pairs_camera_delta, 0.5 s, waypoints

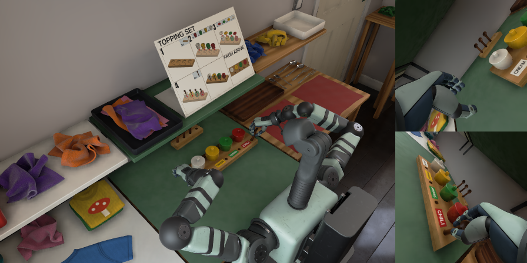R 274 12 1576, -27 68 69, -95 -32 -6, 3, tips 13 29 104, 18 44 105, 3 46 105, -11 40 102. L -51 189 1304, -14 56 81, 59 71 -39, 45, tips 13 -11 105, 18 -68 105, 3 -68 105, -10 -69 102. Base. Camera 1165, -1 -73 -69

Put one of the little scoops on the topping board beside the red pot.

R: position x=-6 y=-1 z=+0 rotation rx=-2.3 ry=+9.2 rz=+1.1 grip=-3 thumb thumb_x=+0 thumb_y=+8 thumb_z=-2 index index_x=+0 index_y=-4 index_z=-2 middle middle_x=+1 middle_y=-6 middle_z=-2 ring ring_x=+0 ring_y=+0 ring_z=+0 | L: position x=+0 y=+0 z=+0 grip=-1 thumb thumb_x=+0 thumb_y=+1 thumb_z=+0 index index_x=+0 index_y=+0 index_z=+0 middle middle_x=+0 middle_y=-1 middle_z=+0 ring ring_x=+0 ring_y=+0 ring_z=+0 | base forward=+0 left=+0 turn_left=+0.0
